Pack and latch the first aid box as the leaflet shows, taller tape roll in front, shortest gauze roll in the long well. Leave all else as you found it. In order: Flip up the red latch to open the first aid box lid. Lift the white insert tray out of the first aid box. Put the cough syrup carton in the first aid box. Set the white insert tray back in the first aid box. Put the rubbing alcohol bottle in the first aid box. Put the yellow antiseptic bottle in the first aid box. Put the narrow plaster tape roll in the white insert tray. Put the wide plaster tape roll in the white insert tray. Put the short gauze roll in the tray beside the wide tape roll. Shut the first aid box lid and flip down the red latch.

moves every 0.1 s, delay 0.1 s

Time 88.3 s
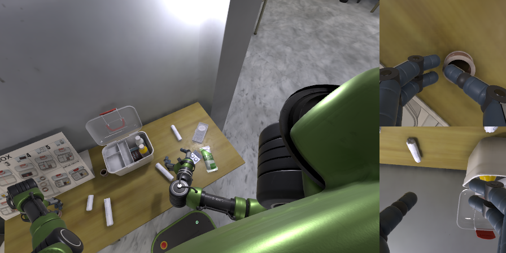C557 R484692335461558572419514444063t500459646i512540647m488540647e574650263 L341729280504599513472514405008t500512644i512488646m488487645e410644242

hold
hold
hold
Lt500495500i500504500m500504500
Li500505500m500505500
Lt500494500i500506500m500505500
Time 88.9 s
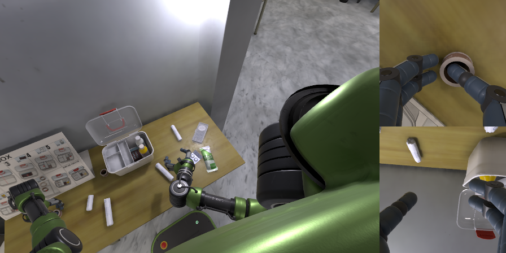C557 R484692335461558572419514444063t500459646i512540647m488540647e574650263 L341730280504599514472514405007t500512646i512488647m488488647e410643242

Lt500494500i500506500m500505500
Lt500495500i500506500m500505500
Lt500499500i500502500m500505500
Lt500496498i500503498m500502499
L501500500t500493496i500505497m500504497
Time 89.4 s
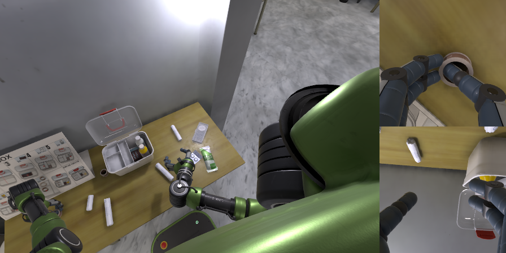C557 R484692335461558572419514444063t500459646i512540647m488540647e574650263 L341730280504599514472514405000t500509646i512492647m488492647e410643242

L501499500t500489494i500508496m500506496
L501492500m500507497
L501483500
L503472502499502500500t500491496
L506463508499504500500m500507497
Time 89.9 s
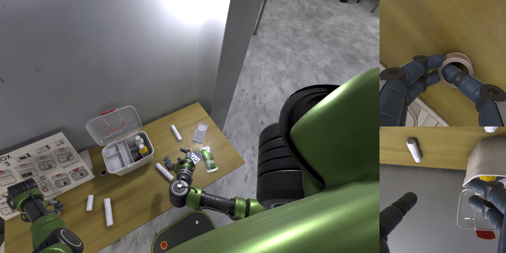C557 R484692335461558572419514444063t500459646i512540647m488540647e575650263 L341726280504599513472514405000t500507645i512492647m488492646e412644241

L515459520497509499500
L525460533496513499500
L535465545495517499500
L540469552496518499500
L544473556497518498500
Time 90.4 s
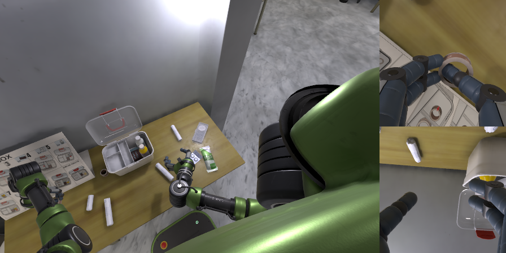C557 R484692335461558572418514444063t500459646i512540647m488540647e574650263 L351710294506600507454509411000t500507645i512492647m488492646e417645246

L545474556498517498500
L545476556499516499500
L545476556499516500500
L546478556500516500500
L547479556500517500500
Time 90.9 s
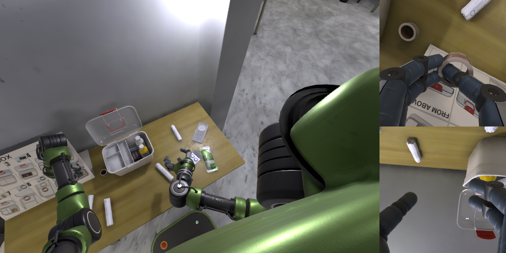C557 R484692335461558572418514444063t500459646i512540647m488540647e574650263 L371700319508600502434507425000t500507645i512492647m488492646e422642257

L547482556501517500500
L547486555502517500500
L548495554504517499500
L546503551505516498500
L538509541506513497500
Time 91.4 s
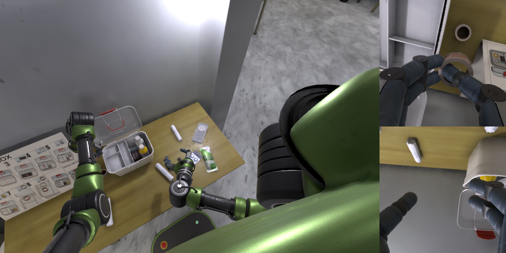C557 R484692335461558572418514444063t500459646i512540647m488540647e574650263 L391695342509600503417509444000t500507645i512492647m488492646e429636269

L528510529506510497500
L516507516
hold
L502500501i500509496
hold
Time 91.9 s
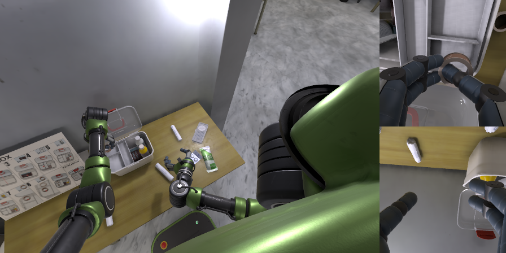C557 R484692335461558572418514444063t500459646i512540647m488540647e574650263 L399698351512599507413514452000t500507645i512493647m488492646e431634272

hold
hold
hold
L499500498
hold
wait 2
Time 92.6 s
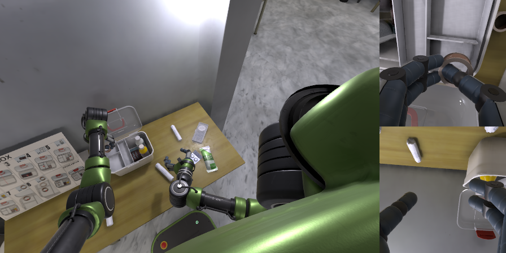C557 R484692335461558572418514444063t500459646i512540647m488540647e574650263 L398699350512599507413514452000t500507645i512493647m488492646e431635272

L500506499
L499512499
L499516499
L499516500
L500515499
L501514499500501500500
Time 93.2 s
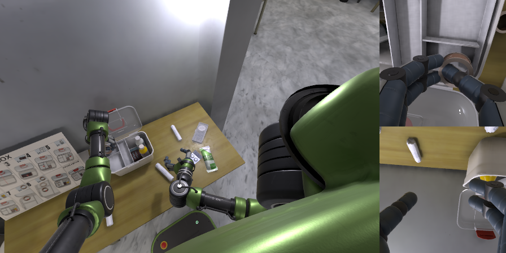C557 R484692335461558572418514444063t500459646i512540647m488540647e574650263 L398704350512599507413514452000t500507645i512493647m488492646e430634273

L501511499
L501508499
L500505499
hold
Lt500492497m500507497
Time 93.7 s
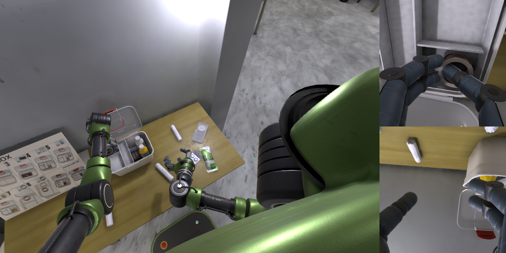C557 R484692335461558572418514444063t500459646i512540647m488540647e574650263 L398708350512599507413514453000t500507645i512493647m488492646e430633274

hold
hold
Lt500496498i500504498m500504498
Lt500500499i500500501m500500501
Lt500501500i500498500m500498500
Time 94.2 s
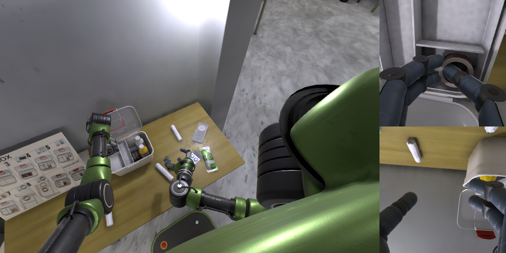C557 R484692335461558572418514444063t500459646i512540647m488540647e574650263 L398708351512599507413514453000t500508645i512493647m488492646e430633274

Lt500502500i500497500m500497500
Lt500503500i500496500m500496500
Lt500506500i500495500m500495500
Lm500497500
hold
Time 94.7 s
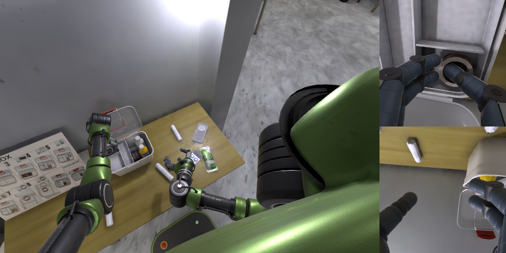C557 R484692335461558572418514444063t500459646i512540647m488540647e574650263 L398708351512599507413514453008t500513645i512488647m488487647e430633274

hold
hold
L500496499
L500491499
L500483498499502501500
L499475496497506501500
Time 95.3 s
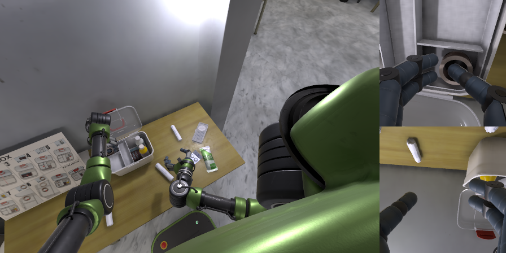C557 R484692335461558572418514444063t500459646i512540647m488540647e574650263 L398706350512599506413514453012t500515645i512486647m488487646e430633273

L497472491492515503500
L492475486486526506500
L486482480483536507500
L479491475483543505500
L474498469490546500500
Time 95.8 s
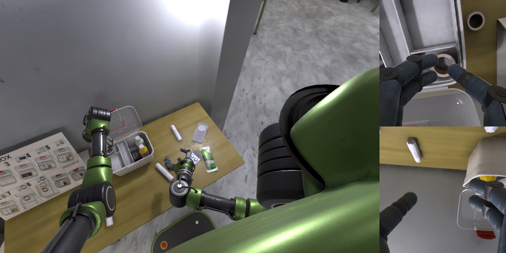C557 R484692335461558572418514444063t500459646i512540647m488540647e574650263 L393697344503599485401502489012t500515645i512486647m488486646e432635271

L470504462499547493500
L469508457507548491500
L471513455513548493500
L476515459515543497500
L481514467514533501500
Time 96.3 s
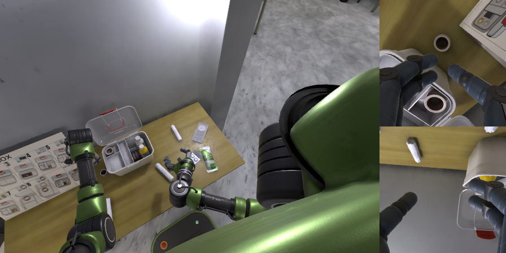C557 R484692335461558572419514444063t500459646i512540647m488540647e575650263 L381701328502600491417507556012t500515645i512486647m488486646e433649246

L488509478510521502500
L494505489506511502500
hold
L500500499
hold
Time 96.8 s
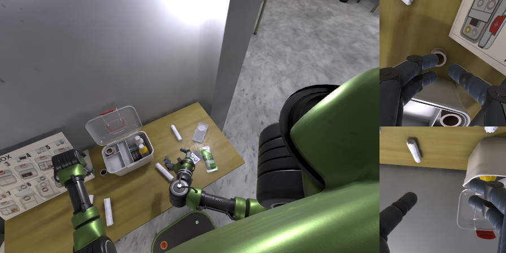C557 R484692335461558572419514444063t500459646i512540647m488540647e574650263 L378704323500600500430499571012t500515645i512486647m488486646e435652236

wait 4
L501499499
hold
L501499499
hold
hold
L503508502t500508500i500492500m500491500
L506516505t500517500i500483500m500483500
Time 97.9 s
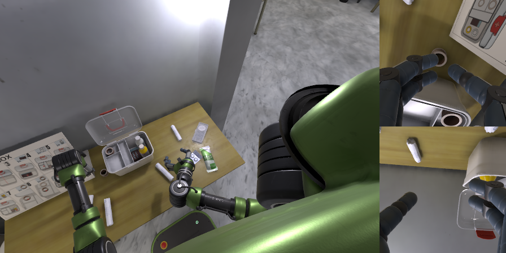C557 R484692335461558572419514444063t500459646i512540647m488540647e574650263 L378704323500600500430500571012t500515645i512486647m488486646e435652236

L509525507t500519500i500481500m500481500
L510530508500501500500m500486500
L512532507
L512532506
L511530504500501500500
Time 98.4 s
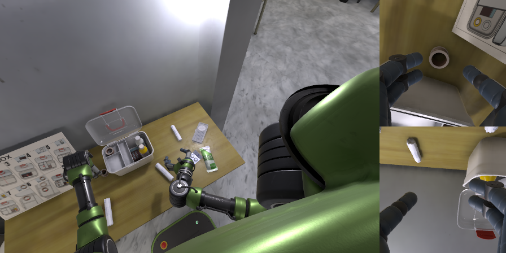C557 R484692335461558572418514444063t500459646i512540647m488540647e574650263 L382715326500600500430500572051t500535646i512467647m488467647e435652238

L507527502
L505523501
L502520500
L501516499
L500512499
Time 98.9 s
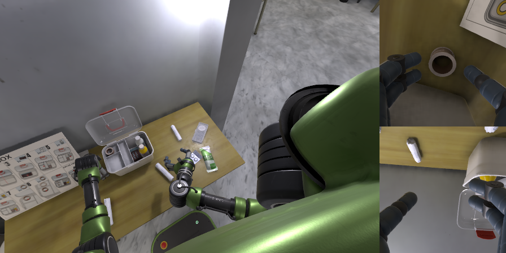C557 R484692335461558572418514444063t500459646i512540647m488540647e574650263 L384726327500600499431500572052t500535646i512466647m488466647e435651240

hold
hold
hold
hold
Lt500492500i500509500m500508500
Lt500488500i500513500m500512500
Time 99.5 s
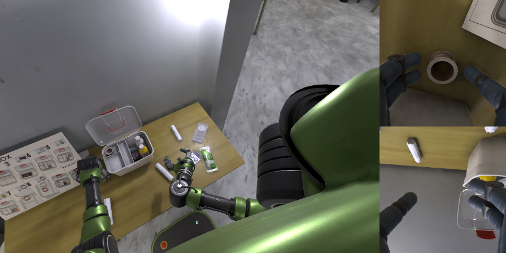C557 R484692335461558572419514444063t500459646i512540647m488540647e574650263 L384729327500600500431500572050t500534646i512467647m488467647e435651240

Lt500488500i500513500m500512500
Lt500488500i500513500m500512500
Lt500498499i500502499m500501499
Lt500495498i500504498m500502499
Lt500491496i500506496m500505497
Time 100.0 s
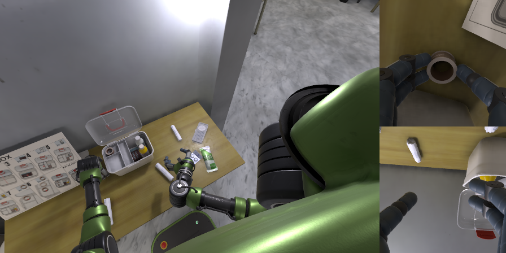C557 R484692335461558572418514444063t500459646i512540647m488540647e574650263 L384729327500600500431500572031t500525646i512477647m488477647e435651240

Lt500490497i500507497m500506498
Li500509498m500508498
hold
hold
hold
